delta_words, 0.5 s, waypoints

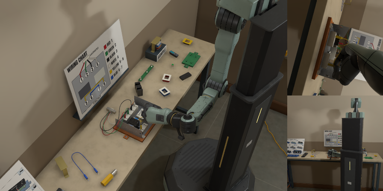R 43 1408 1231, -16 41 90, -99 -8 -14, 0, tips 18 47 128, 25 65 130, 8 53 85, -13 49 77. Base. Camera 1472, 0 73 69, 100 0 0

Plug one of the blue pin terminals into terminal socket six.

R right 3 up 18 near 11 tipaway 0 open 4t506492501i499508501m499500504r500500502 B500500500
